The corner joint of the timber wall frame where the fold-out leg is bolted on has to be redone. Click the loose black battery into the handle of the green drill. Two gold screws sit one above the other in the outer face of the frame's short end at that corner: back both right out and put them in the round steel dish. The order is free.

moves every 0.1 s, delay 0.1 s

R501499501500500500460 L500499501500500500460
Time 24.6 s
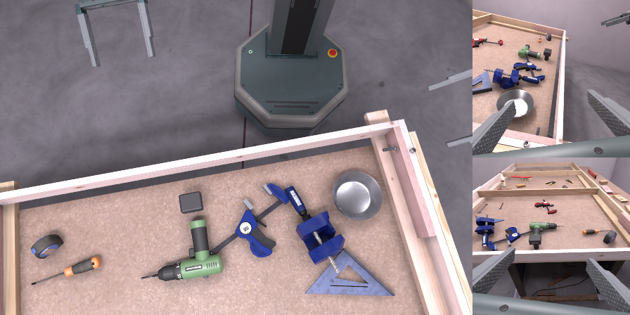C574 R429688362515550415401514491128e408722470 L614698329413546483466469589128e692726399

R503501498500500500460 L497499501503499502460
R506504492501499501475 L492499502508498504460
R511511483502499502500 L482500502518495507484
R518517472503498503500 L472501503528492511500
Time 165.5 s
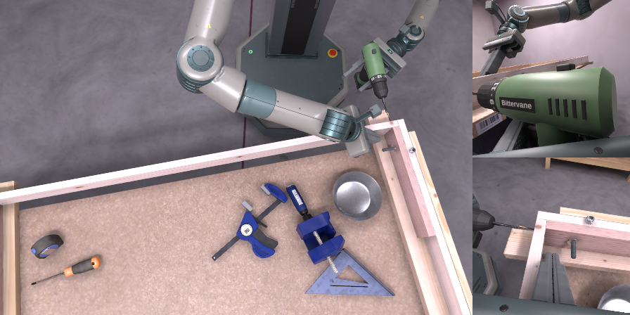C574 R597748334566574511518499402000e475679355 L585756381423499437437500577055e677749499

R501464506504511499526e496466499
R502473511506517499500
R504483515507523498500e501454501
R503491515507525499500e506448502
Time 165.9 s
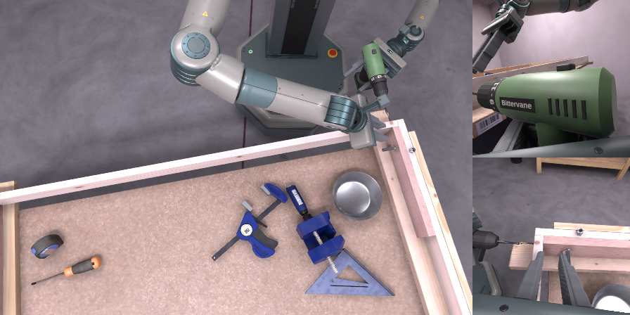C574 R598736335568573506506503400026e473668355 L585756381423499437437500577055e677749498

R503495515508523499500e508458502
R502497514508521499500e503485501
R502498515508522498500e496517499
R502497516509526498500e491543498 Le510495494
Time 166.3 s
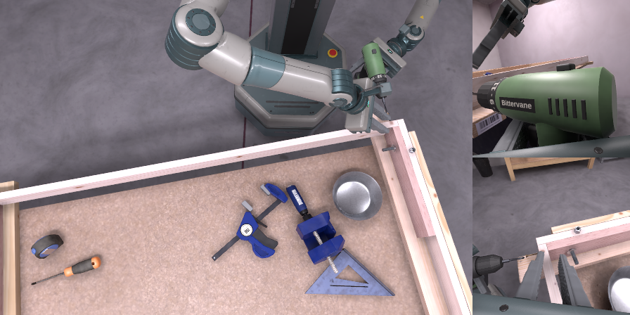C574 R599734339568573494478512403026e475654355 L585756381423499436436500577055e677749498

R502497517509530498500e495551497
R502496517510533498500e505545497
R503495518510535497500e515536496 Le512496493
R503496520511536497500e523530495
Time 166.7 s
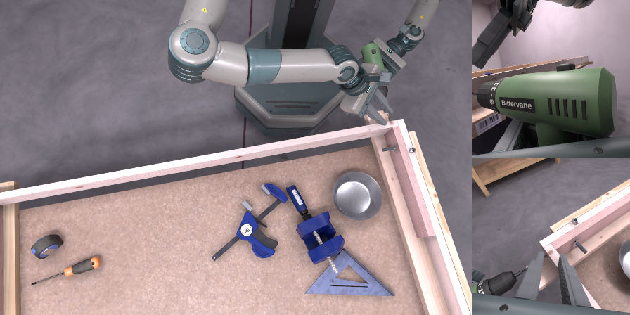C574 R600734345565573479448522417026e473668354 L585756381423499437437500577055e677749498

R502496521511536497500e532527495
R501497521511536497500e539522495
R501498521511534498500e544518496
R502502517510530498500e541514497
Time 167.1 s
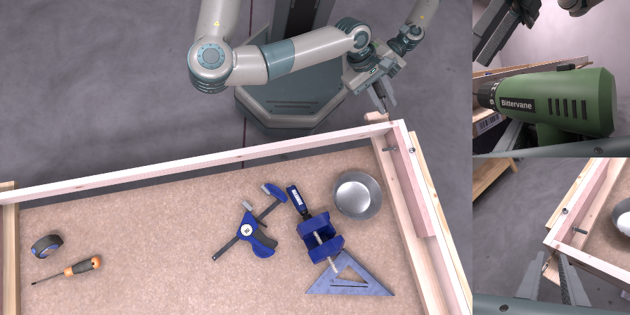C574 R601733352555575463420534450026e483678353 L585755381423499437437500577055e677749498

R503508513508524499500e537507498
R505514504505516499500e525505499
R506519499502509500500
R505518496
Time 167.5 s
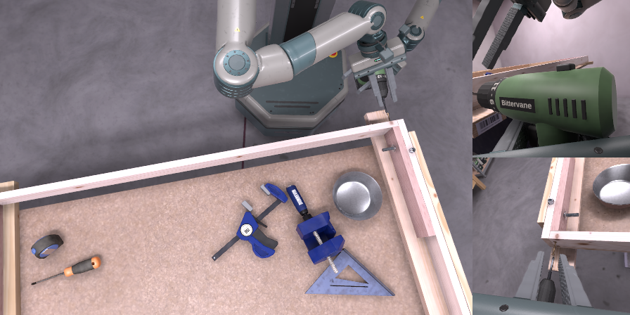C574 R603735356543578456410539481026e496682352 L585756381423499437437500577055e677749498

R503514497500501500500
R502507498
hold
hold
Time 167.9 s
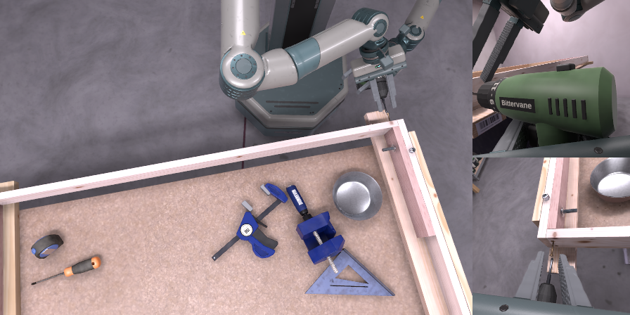C574 R604741355542579455409539484026e498685352 L585756381423499437437500577055e677749498

hold
R500501500
R501504498
R504509495
R506512494
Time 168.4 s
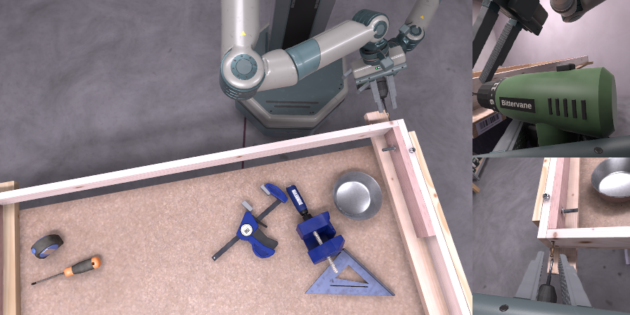C574 R605742354542579455409539484026e499686352 L585756381423499437437500577055e677749498

R506512494
R505510495
R503506496
R502503498
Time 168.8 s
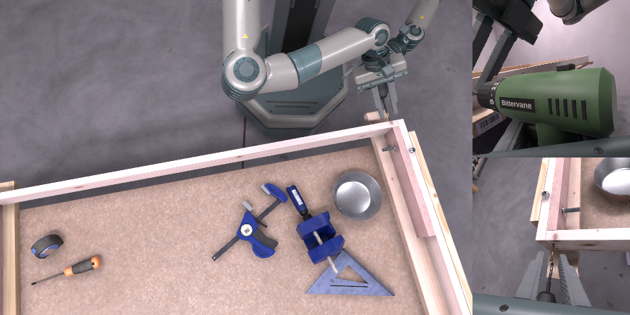C574 R607746352542579455409539484026e500689353 L585756381423499437437500577055e677749498

hold
hold
hold
R499499501500500500496
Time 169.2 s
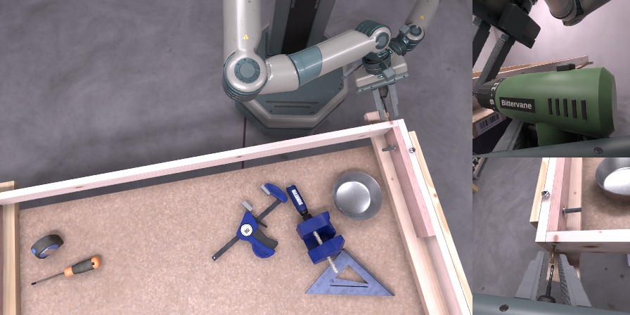C574 R608747351542579455409539484026e500690353 L585756381423499437437500577055e677749498

hold
R499499501500500500496
hold
R499499501500500500496
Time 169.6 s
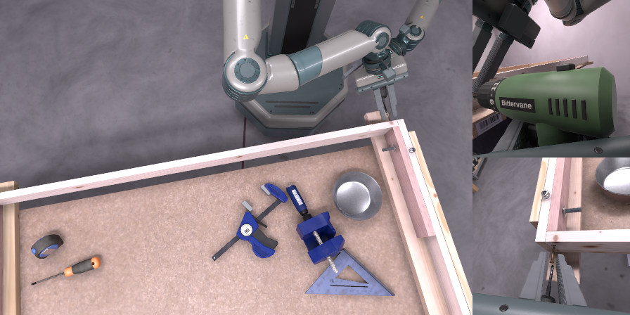C574 R608747351542579455409539484019e500690353 L585756381423499437437500577055e677749498

hold
R499499501500500500496
hold
R499499501500500500497
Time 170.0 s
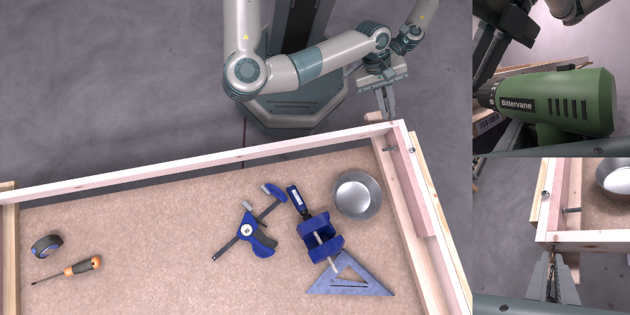C574 R608747351542579455409539484011e500690353 L585756381423499437437500577055e677749498

hold
R500498501500500499497
hold
hold
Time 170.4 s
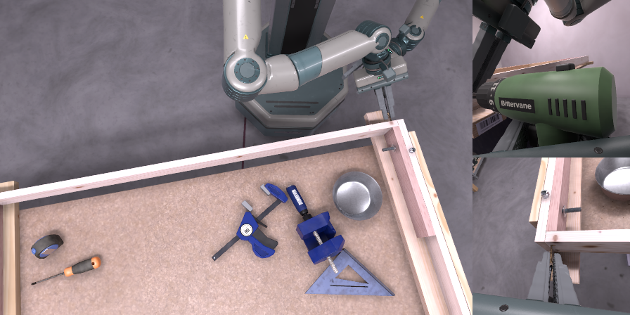C574 R608747351542579455409539484007e500690353 L585756381423499436436500577055e677749498

hold
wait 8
L499500506
L498500512
R499498502 L496501522
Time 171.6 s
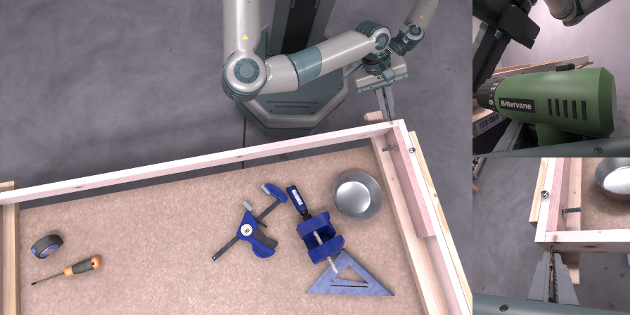C574 R608747351542579455409539484007e500690353 L585756382423499436436500577055e677749499

L495502529
R499498504 L494502531
R499498505 L495502528
R499498505 L496501519
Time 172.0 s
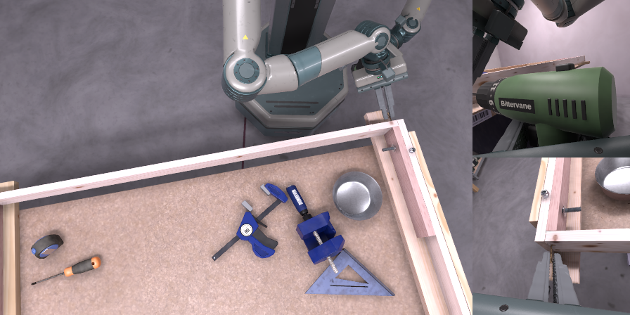C574 R608747351542579455409539484007e500690353 L583757391423499436436500577055e672746508

R497499505e500495499 L498500512
R496499505e499496499
hold
L499499502
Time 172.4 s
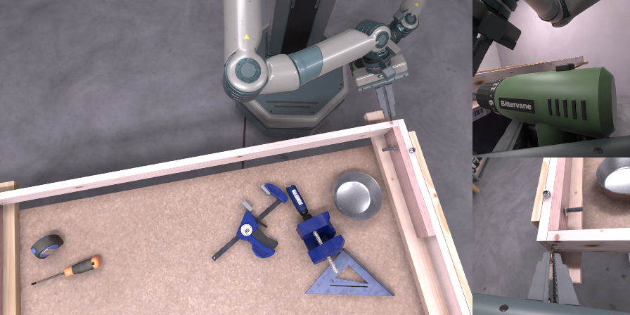C574 R608747352542578455410540484007e500689353 L583757394423499436436500577055e669744514

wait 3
R496499507
R496499508
R496499510
R496499511
R495499512501499501500
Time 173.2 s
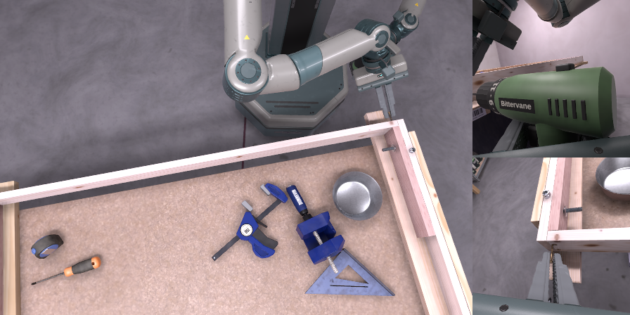C574 R608747352542578454410540484007e500689353 L583757394423499437437500577055e669744514

hold
hold
hold
hold
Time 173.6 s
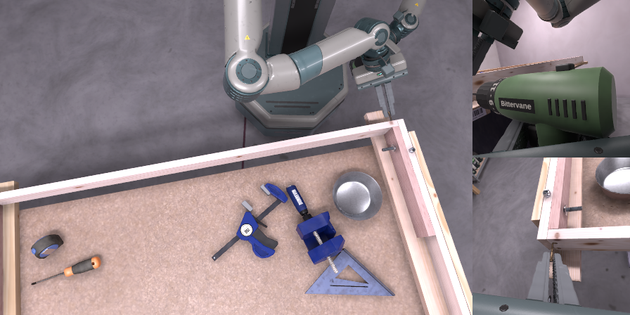C574 R608747352542578453410540484007e501690353 L583757394423499437437500577055e669744514

hold
R496500509
hold
R495500509
hold
R495500510
R495500510
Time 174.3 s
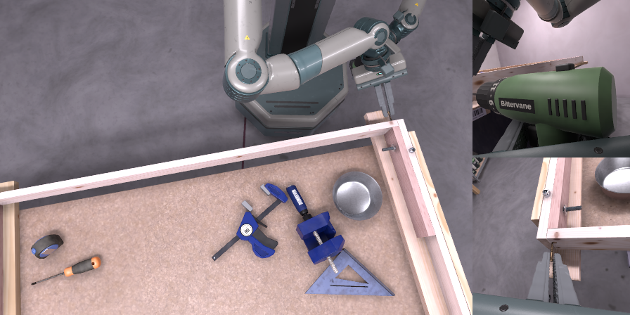C574 R608747353542578453410540484007e500690353 L583757394423499437437500577055e669744514

hold
hold
hold
R496499507
